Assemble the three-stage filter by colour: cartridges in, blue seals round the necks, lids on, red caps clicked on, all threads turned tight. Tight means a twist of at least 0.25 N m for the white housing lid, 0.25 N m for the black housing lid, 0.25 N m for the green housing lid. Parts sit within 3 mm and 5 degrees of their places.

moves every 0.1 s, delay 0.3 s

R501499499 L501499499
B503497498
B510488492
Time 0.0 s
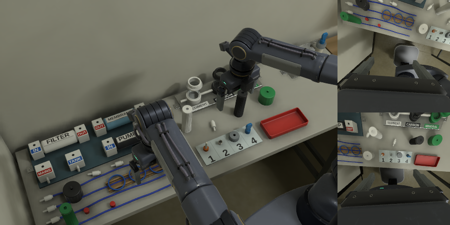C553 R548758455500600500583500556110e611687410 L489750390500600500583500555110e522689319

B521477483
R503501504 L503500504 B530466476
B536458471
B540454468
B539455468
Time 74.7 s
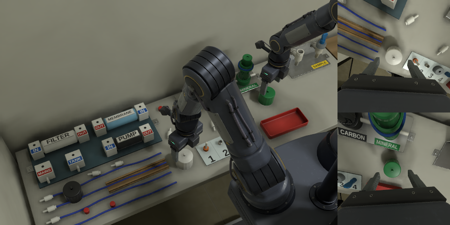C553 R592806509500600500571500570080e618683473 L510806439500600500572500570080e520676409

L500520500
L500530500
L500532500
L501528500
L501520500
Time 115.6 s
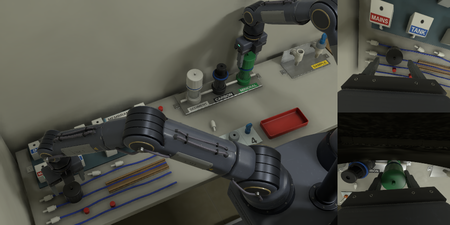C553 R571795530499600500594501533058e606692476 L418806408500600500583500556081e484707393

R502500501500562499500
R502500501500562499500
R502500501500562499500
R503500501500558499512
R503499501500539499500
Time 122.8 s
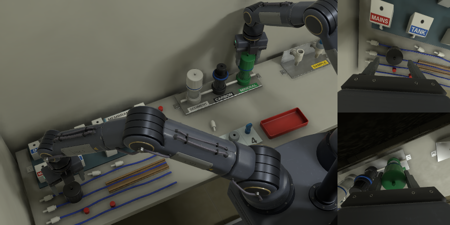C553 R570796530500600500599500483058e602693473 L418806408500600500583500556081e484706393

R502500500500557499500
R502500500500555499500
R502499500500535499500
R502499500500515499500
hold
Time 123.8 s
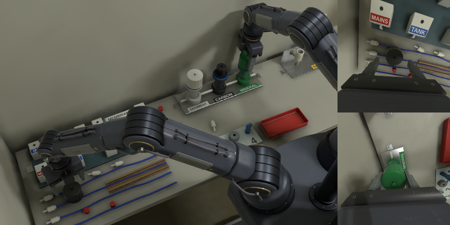C553 R571796530500600500527500404058e593697467 L418807408500600500583500556081e484707393

L502528500
L502520500
L502509500
hold
hold
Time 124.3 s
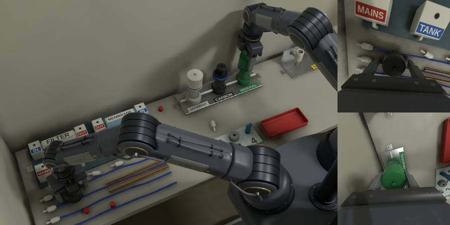C553 R571796530500600500527500404058e593697467 L418822408500600500583500556081e479715394

R501499500500501500514 L501499500500500500460
L501499500500500500460
L501499500500500500460
hold
L501499499500500500460
L502499499500500500460
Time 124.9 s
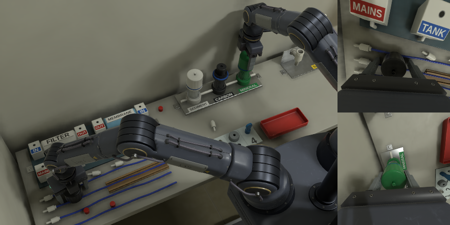C553 R571796530500600500526500404058e593697467 L418823408500600500583500556070e479716394

L502499499500500500490
L501499499500500500490
L501499500500500500490
hold
hold
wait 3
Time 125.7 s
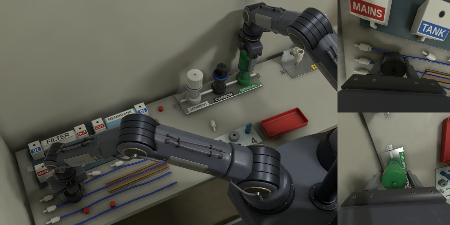C553 R570796530500600500526500403072e592697467 L418823408500600500582500557057e479716394

R502485500 L501484499
R502469499500499500500e505489491 L501468499
R506452498500496500500e511481487 L501449499
R512447496500492500488e518476487 L504441501
R525459492500481501500e526472489 L515443512500495500500
R538478487500470500500 L529453524500490500500
R547491485500464500500 L542466536500486500500
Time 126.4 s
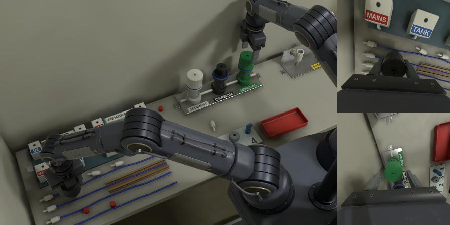C553 R572779530500600500531500405072e597690462 L419805408500600500582500557057e484705393

R547496484500464500500 L548477540500484500500
R547497484500464500500 L551484543500482499500
R546497484500464499500 L551484543500482500500
R546497484500464499500 L551484544500482500500
R546497484500464500500 L550484543500482500500
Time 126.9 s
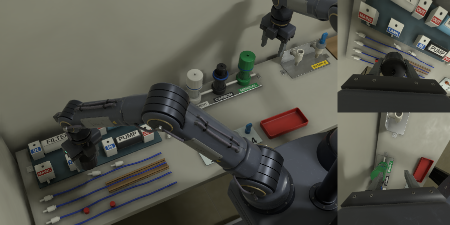C553 R596773522499600500582501443060e617676458 L441788428500600500564500577057e499688398

R547497484499463500500 L552484544501482499500
R546497485500463500500 L552485543501482499500
R544497485500465499500 L551488543500482500500
R542497485500467499500 L552492544500482500500
R534498488500474499500 L552494544500482500500
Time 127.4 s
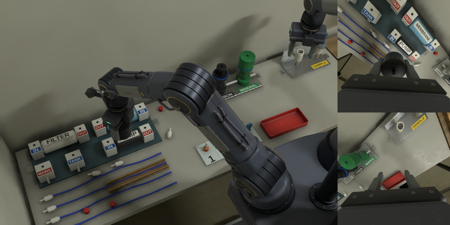C553 R619772514499600500600501505060e641668455 L467781450500600500537500593057e511679402

R525498491500481500500 L551496544501481500500
R515499495500488500500 L552497545501481500500
R508499497499494500500 L552497545500481499500
L552496545500481499500
R501499499 L552497545500481500500e515504530
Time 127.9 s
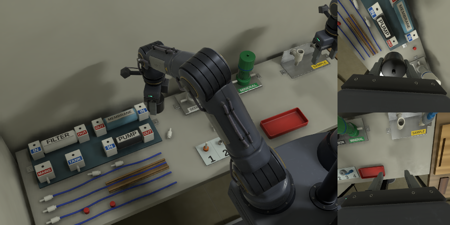C553 R632771509499600500592500540060e658667450 L491779471499600500509500600057e519677411

L551497543501482500500
L552498544501482500500
L551499544501481500500
L551500543500481500500
L549503542501483500500
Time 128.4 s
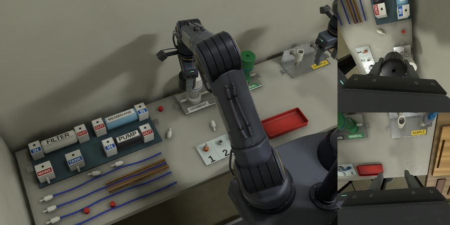C553 R633771509500600500591500541060e658667450 L521777496500600500473500596057e528679427

L546506539501484500500
L536509531501487500500
L526509522500490500500
L515507512501494499500
L507503505
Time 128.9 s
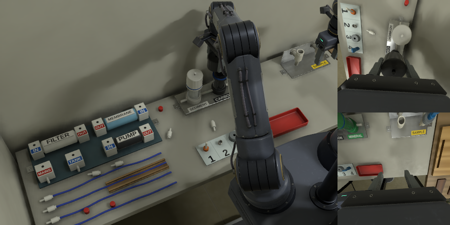C553 R633771509500600500591500541060e658667450 L542780515499600500449500586057e543686444

L502500501
L501499500500500500500
hold
hold
hold
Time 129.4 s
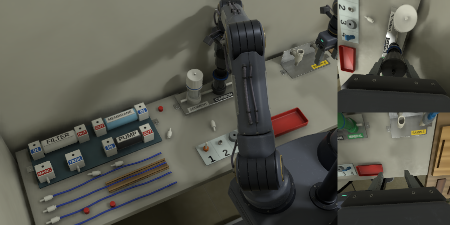C553 R633771509500600500591501541060e658667450 L546782519500600500444500583057e545689448

hold
hold
R499499498 L499500498
L498500498
R499499498
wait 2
L499511498
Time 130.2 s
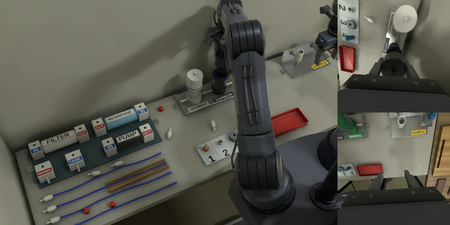C553 R633771509500600500591501541060e658667450 L546782518500600500444500583057e545689448

L498523498
L498528498
L498524499
L499515499
L499508499
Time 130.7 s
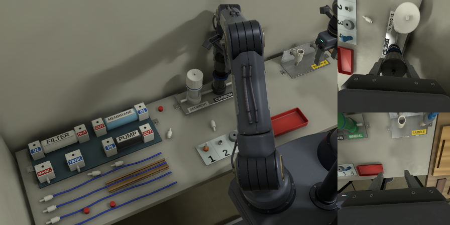C553 R633771509500600500591501541060e658667450 L545790518500600500444500583057e545692450

L500503499
L500502499
L501503499
L500504499500504500500
L500504500500524500500
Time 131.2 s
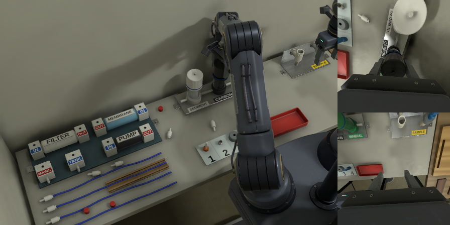C553 R633771509500600500591501541060e659667450 L545795518500600500444500583057e545694452

L500504500500546500500
L500503500500559500500
L501503499500561500500e478508500
L501502499500563500500
L501501498500562500500
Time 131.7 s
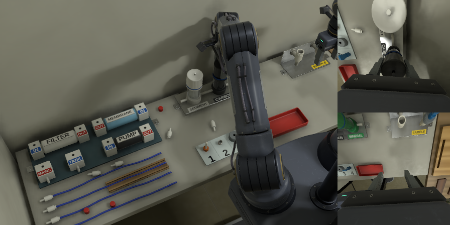C553 R633771509500600500591501541060e658667450 L545795519500600500492500600057e541695452

L501501497500563500500
L501500497499562500500
L501500496499562500500
L500499496499563500500
L500498496499563500500
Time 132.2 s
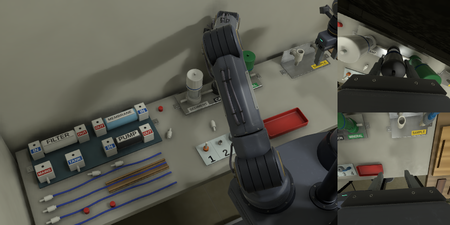C553 R633771509500600500591501541060e659668450 L545795520500600500585500553057e531698452

L499498495499562500500
L499497495499563501500e483511499
L498497495499563501500
L497496495500563501500
L497495496500559501500
